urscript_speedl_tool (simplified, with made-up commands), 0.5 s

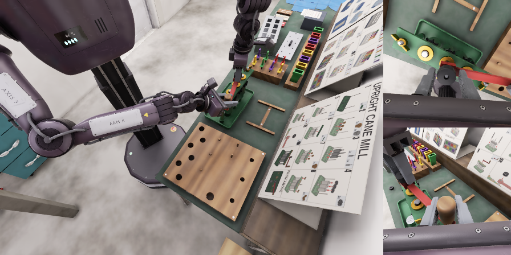R 103 561 445, 81 46 37, 42 0 -91, 28. L 145 561 579, 0 100 0, -23 0 -97, 42. Base. Camera 766, -8 86 51, 100 9 0

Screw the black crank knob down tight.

right: speedl(in_tool([0.000, 0.000, 0.000, 0.00, 0.00, 0.00]), a=5)
right: rq_move(189)
left: speedl(in_tool([0.000, -0.001, -0.001, 0.00, -0.01, -0.42]), a=5)
left: rq_move(250)
set_base([0.000, 0.000, 0.000])
